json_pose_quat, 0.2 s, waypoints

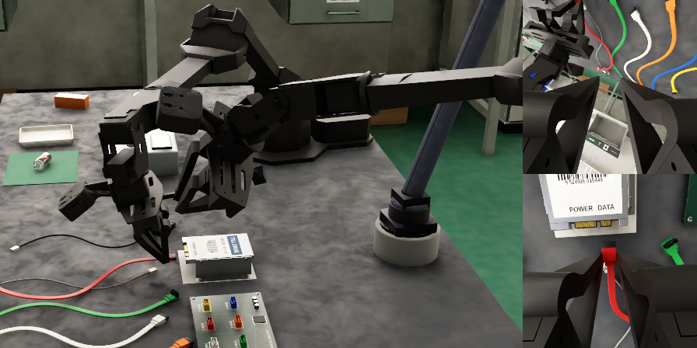R 380 -29 33, -24 3 -97, 13 99 0, 13. L 382 132 199, 51 -46 -73, 23 89 -40, 22. Camera 578 1075 664, -27 -87 -41, -96 29 2
{"right": {"position": [0.380, -0.029, 0.033], "rotation": [0.123, -0.067, -0.990, -0.008], "gripper": 0.013}, "left": {"position": [0.382, 0.132, 0.199], "rotation": [0.285, 0.051, 0.929, -0.229], "gripper": 0.022}}

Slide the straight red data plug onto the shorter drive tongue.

{"right": {"position": [0.380, -0.030, 0.032], "rotation": [0.125, -0.067, -0.990, -0.007], "gripper": 0.008}, "left": {"rotation": [0.285, 0.051, 0.929, -0.230]}}
